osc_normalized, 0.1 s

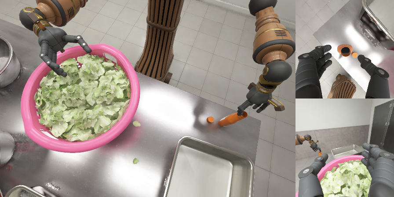R 751 -43 487, 35 94 0, 94 -35 0, 89, tips 0 -54 145, 23 53 147, 0 53 147, -23 53 147. L 548 648 232, 23 23 -94, 70 -71 0, 69, tips 0 44 145, 23 -42 147, 0 -42 147, -23 -42 147. Camera 925 277 888, -34 -12 -93, -39 92 3

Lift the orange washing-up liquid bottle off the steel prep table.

[0.000, 0.000, 0.000, 0.000, 0.000, 0.000, -0.42, 0.000, 0.000, 0.000, 0.000, 0.000, 0.000, 0.000, 0.000, 0.000, 0.000, 0.000, 0.000, 0.010, 0.005, -0.059, 0.000, 0.000, 0.000, 0.25, 0.000, -0.018, 0.000, 0.000, 0.018, 0.000, 0.000, 0.018, 0.000, 0.000, 0.018, 0.000]
